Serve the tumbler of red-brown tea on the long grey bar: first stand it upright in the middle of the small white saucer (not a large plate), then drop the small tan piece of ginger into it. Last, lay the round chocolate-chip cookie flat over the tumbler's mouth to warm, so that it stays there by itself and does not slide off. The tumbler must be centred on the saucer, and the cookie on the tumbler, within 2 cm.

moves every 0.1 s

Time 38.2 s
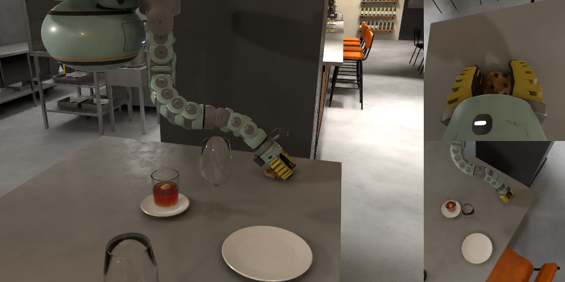C522 R561640539572566479471500404047e482599551

hold
R499491500499502501503
R499482501499505502511
R497482503500512505500
R495489504501520509513
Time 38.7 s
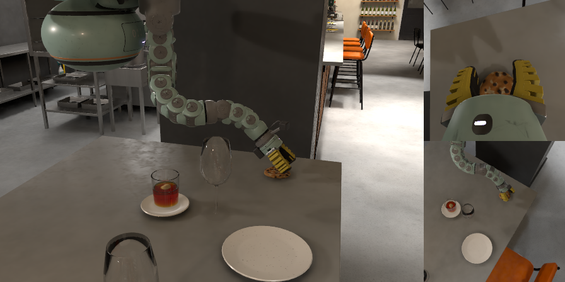C522 R559635540565570470460498408061e483597552

R493495505504523515500
R494500505507522519500
R495501504510520522500
R495502505513517524500
R495501505515515524500
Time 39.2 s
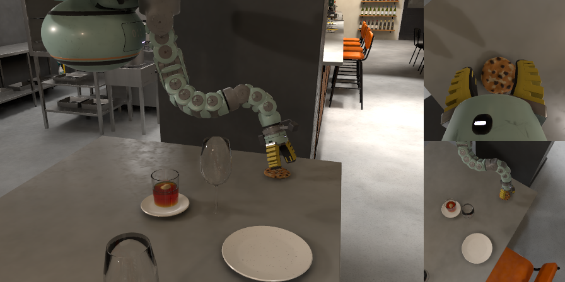C522 R556635542525591467432492427063e500592559

R497501506515514523500
R497501504514512521500
R497501504513510517500
R497500503510507513500
R498500502507504510500
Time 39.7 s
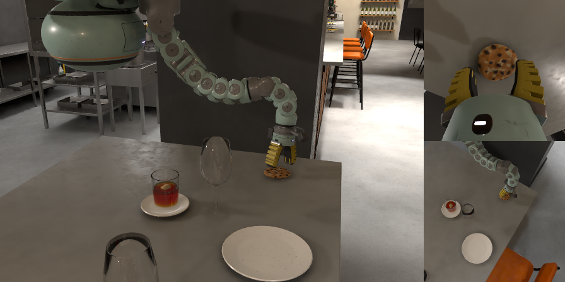C522 R554635544490599488423485438063e519582561

R500500501503502506500
hold
R500500501
hold
hold
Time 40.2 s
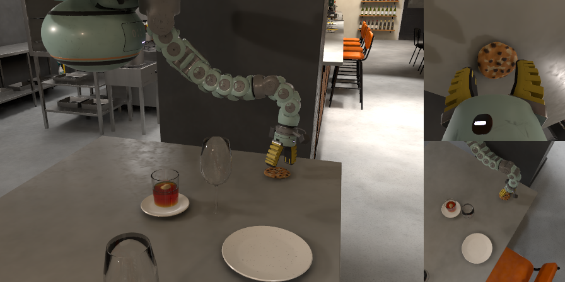C522 R554636544487599490423483438063e523579562

R499502500
R498504501
R498506501
R499506501
R499505501500500499500
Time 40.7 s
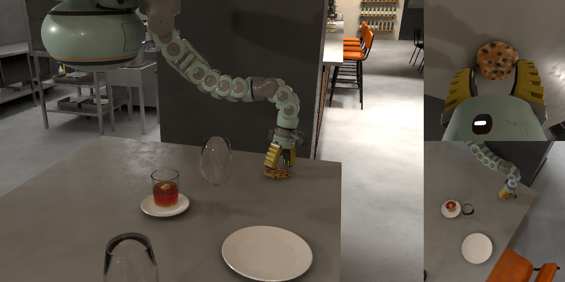C522 R554638544487599490423483438063e522580562

R500505500
R500505500
R500504500
R500503500
R500503499
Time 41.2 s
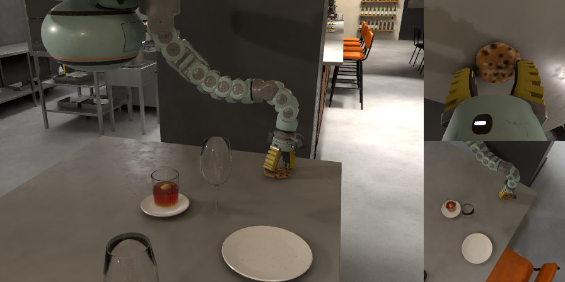C522 R553640544487599490423484438063e522582562

R500503500
R500503500
R500503500
R500503500
R500500500
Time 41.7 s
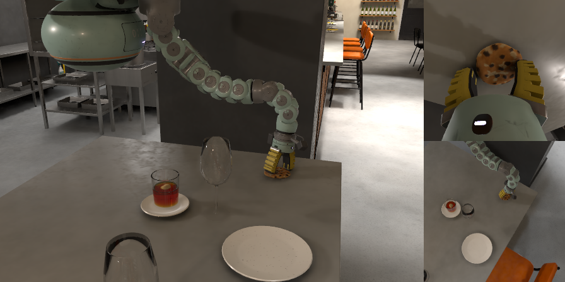C522 R554641545488599490423484438063e522582563

hold
hold
hold
hold
hold
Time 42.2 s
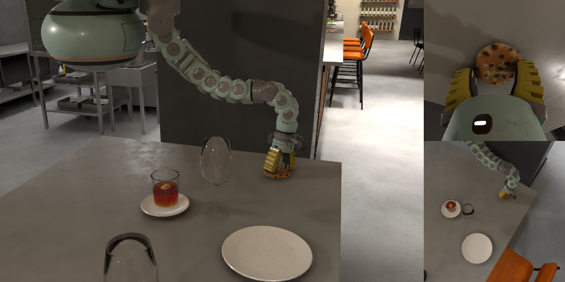C522 R553641544488599490423484438063e522582563

R499500499
R496501497
R494502495
R493503494501500500500
R493503495
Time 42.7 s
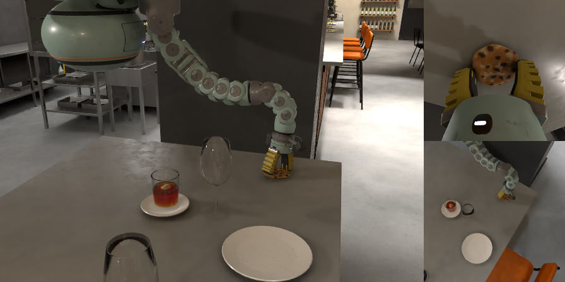C522 R552641543488599490423485438064e520583561

R495503496
R498503499
R501503502
R502503503500500500500
R501504502502500498500
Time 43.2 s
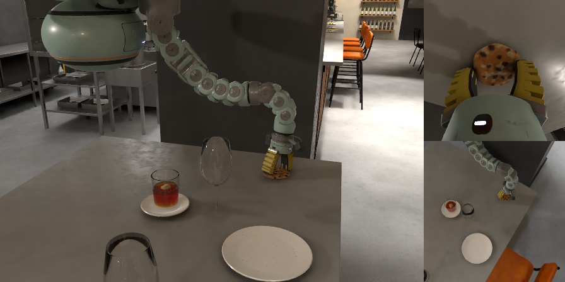C522 R552641543489599492423486438063e519583560

R500504501503501496500
R499505501504501496500
R499504501503500496500
hold
R499504502
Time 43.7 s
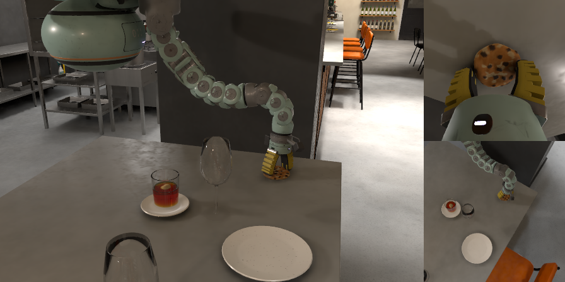C522 R552641543494600495422492438064e516585558

R499503501502500499500
hold
hold
hold
R499503501499500501500
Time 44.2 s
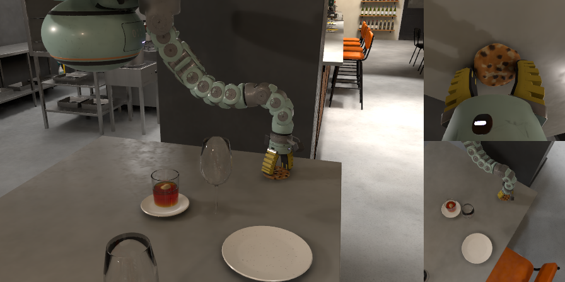C522 R552641543494600496422493438064e516585557

R500501501496500505500
R501500502495500506505
R501500502496499505500
hold
R499502500499500501500
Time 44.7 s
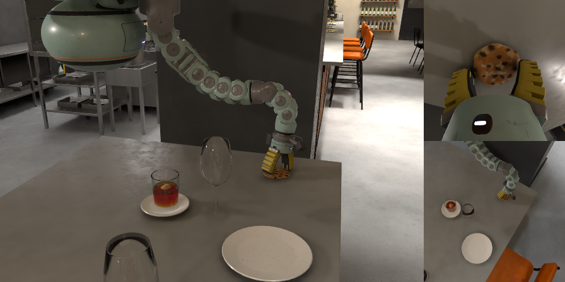C522 R552641543487599490424483438069e521582562

R499502500
hold
R499503500
R499503500501500499500
R499504499503500497500
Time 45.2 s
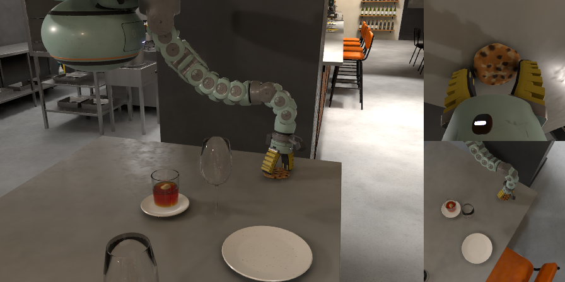C522 R552641543489599490423485438069e520583561

R499504499504500496500
R499504500504501496500
R499503500503501496500
R499502500503500497500
R499502501502500498500
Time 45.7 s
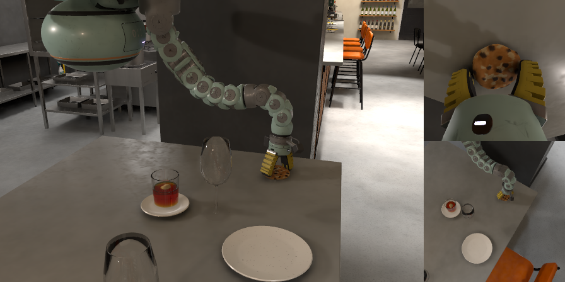C522 R552642543495600496423494437070e515585557

hold
hold
hold
hold
R499503501501500500496
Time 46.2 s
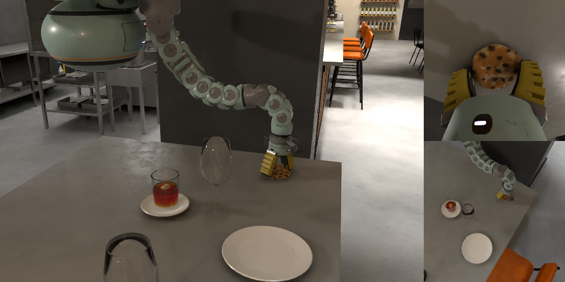C522 R552642543495600496422494437070e515585557

hold
R499503500
R498503500
hold
R498503500501500499494
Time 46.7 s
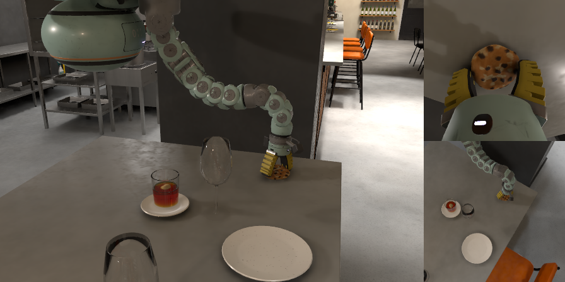C522 R551642542495600496422493438068e515585557

hold
hold
R499503501
R499503500501500499495
R498503500501500499490
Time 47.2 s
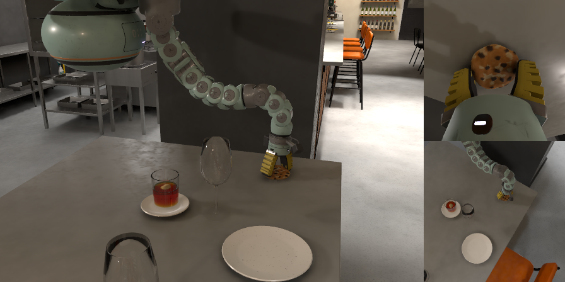C522 R551642542495600497422494438066e515585556

R498503500
R498503500501500499500
R498503500501500498495
hold
R498503500501500499500
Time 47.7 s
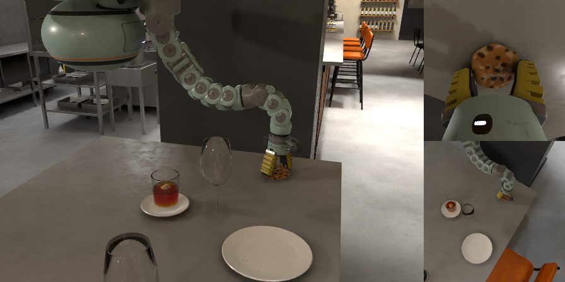C522 R551641542497600497422496437065e514586556

hold
hold
hold
hold
R498503500
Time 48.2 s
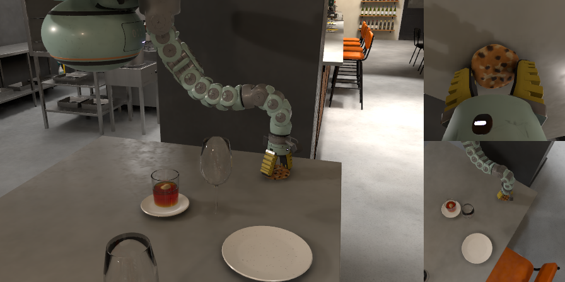C522 R551641542497600497422496437065e514586556

R498502500501500499500
R498502500502500498500
R498502500502500498500
R498502500502500498500
R498502500502500498500
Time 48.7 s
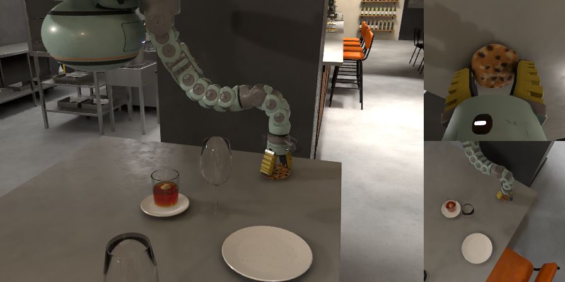C522 R551641542499600499422499437065e512586555

R498502500502501498500
R499502500502501498500
R499502500
hold
hold
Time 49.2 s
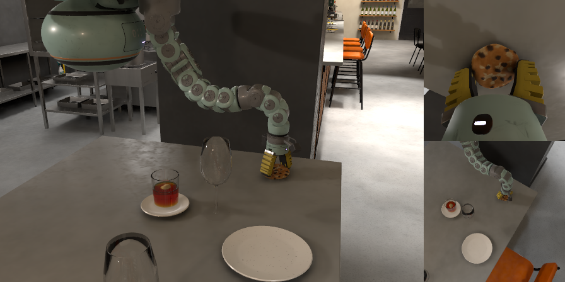C522 R551641542501600501422501437065e511587554

R499501500
hold
hold
hold
hold
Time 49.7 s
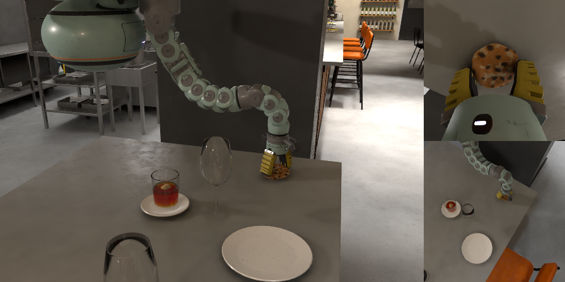C522 R551640542501600501422501437064e511587553

R499501499501500499492
hold
R499501499501500499500
R498501499501500498500
R498501499502500498490
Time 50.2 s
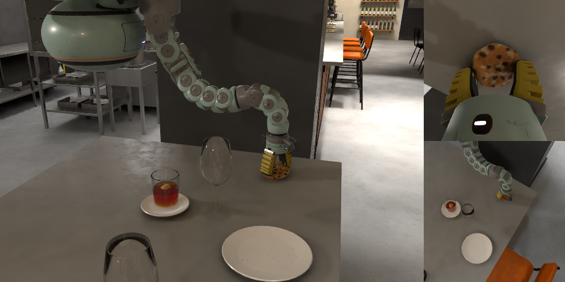C522 R551640542503600502422504437061e510587553

hold
R497504498501500499500
R496503498501500499500
R496502498501500499490
R497503499501500499490
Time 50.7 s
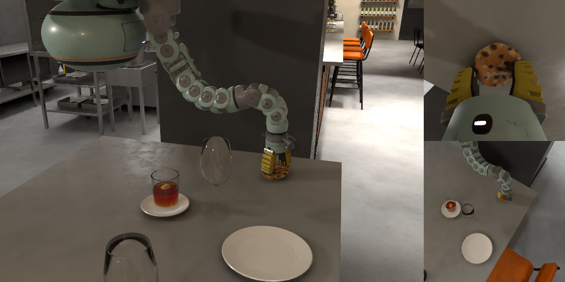C522 R551639542505600504423506437056e509587552

R496504499501500499500
R495504498502500499500
R495503498502501499490
R496503498501501499490
R496503499501500499500
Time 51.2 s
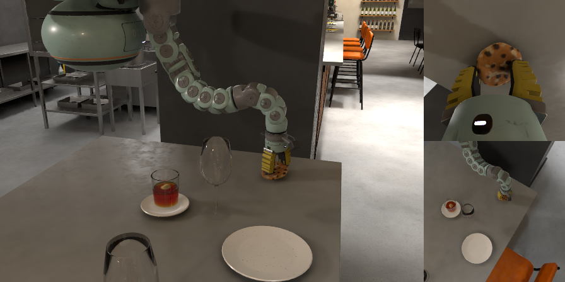C522 R551638541507600505422508437052e508587550

R495504499
R495504499
R495503499501500500500
R495503498501500500490
hold
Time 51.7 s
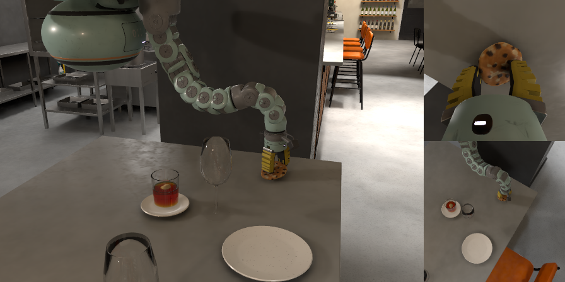C522 R550637541508600506423510437047e507587550

R495504499
R495504498
R495503498
R496503499
R495503499501501500490
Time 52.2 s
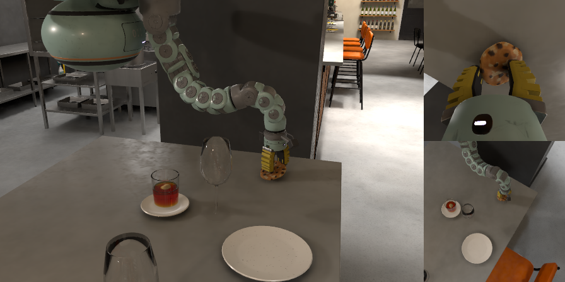C522 R550636541508600506423509437045e506587549

R495503499
R496503499
R497503499
R497503499500500500490
R496503499500500500490
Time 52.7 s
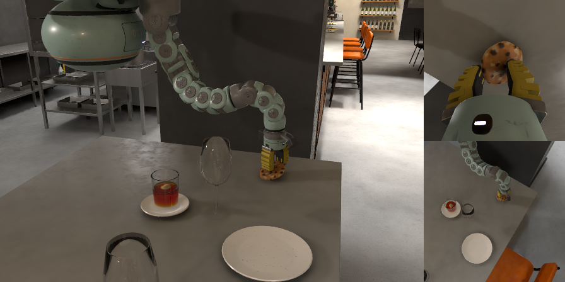C522 R549635541508600506423509437039e506586549

hold
R495504498
R495503498501500500490
hold
R495504497
